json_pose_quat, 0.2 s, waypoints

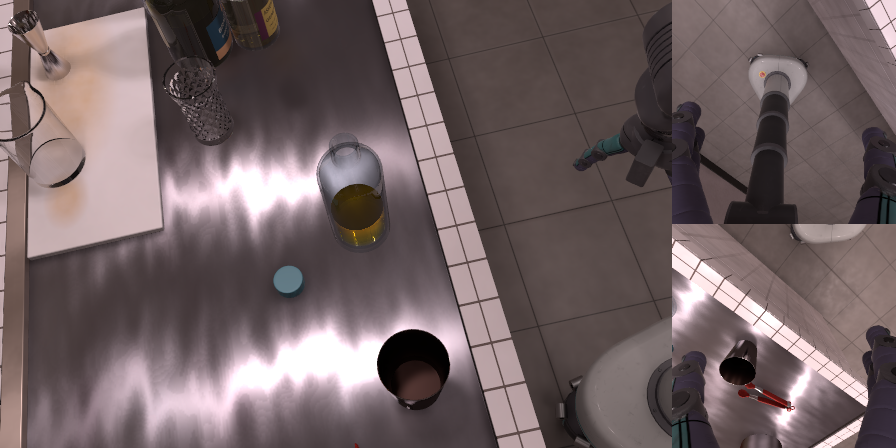R 230 -268 1257, 0 0 -100, 0 100 0, 83, tips 0 -50 96, 8 49 97, -8 49 97. L 325 -18 1315, 0 0 -100, 0 -100 0, 83, tips 0 50 96, 8 -49 97, -8 -49 97. Camera 596 -246 1833, -31 -35 -88, -56 82 -13
{"right": {"position": [0.230, -0.268, 1.257], "rotation": [0.000, 0.000, 1.000, 0.000], "gripper": 0.083, "thumb": [0.000, -0.050, 0.096], "index": [0.008, 0.049, 0.097], "middle": [-0.008, 0.049, 0.097]}, "left": {"position": [0.325, -0.018, 1.315], "rotation": [0.000, -1.000, 0.000, 0.000], "gripper": 0.083, "thumb": [0.000, 0.050, 0.096], "index": [0.008, -0.049, 0.097], "middle": [-0.008, -0.049, 0.097]}}

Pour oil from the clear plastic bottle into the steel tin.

{}
